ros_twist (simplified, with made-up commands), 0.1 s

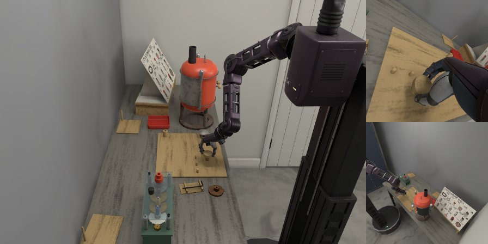R 337 -253 81, -1 2 -100, 84 -55 -2, 39, tips 13 11 105, 20 63 105, 5 63 105, -9 35 47, -18 35 43. Base. Camera 552 928 983, -7 -85 -52, -100 6 3

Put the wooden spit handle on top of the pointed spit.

twist: {linear: {x: -0.042, y: -0.086, z: 0.172}, angular: {x: 0.16, y: 0.14, z: -0.06}}
gripper: {position: 0.024}
thumb: {thumb_x: 0.000, thumb_y: 0.000, thumb_z: 0.000}
index: {index_x: 0.000, index_y: 0.000, index_z: 0.000}
middle: {middle_x: 0.000, middle_y: 0.000, middle_z: 0.000}
ring: {ring_x: 0.000, ring_y: 0.000, ring_z: 0.000}
little: {little_x: 0.000, little_y: 0.000, little_z: 0.000}
cmd_vel: {linear: {x: 0.000, y: 0.000}, angular: {z: 0.00}}
